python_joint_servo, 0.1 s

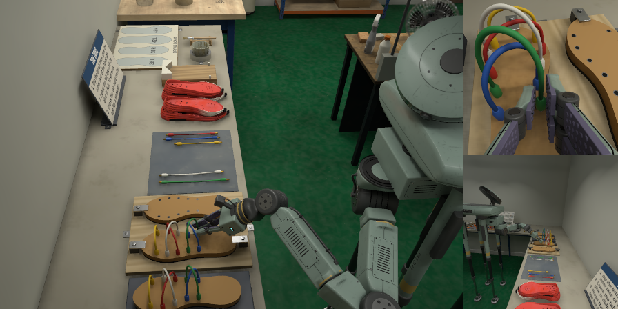R joints -76 85 78 139 -55 -68 125, 725 -1 71, 77 -18 -61, -22 -98 0, 11. Torso joints 604. Base. Camera 736 752 1027, -9 -74 -66, -99 10 3
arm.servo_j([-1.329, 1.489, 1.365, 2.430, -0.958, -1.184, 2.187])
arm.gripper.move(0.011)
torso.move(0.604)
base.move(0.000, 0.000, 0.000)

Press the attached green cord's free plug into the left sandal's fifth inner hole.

arm.servo_j([-1.325, 1.478, 1.394, 2.424, -0.939, -1.180, 2.188])
arm.gripper.move(0.000)
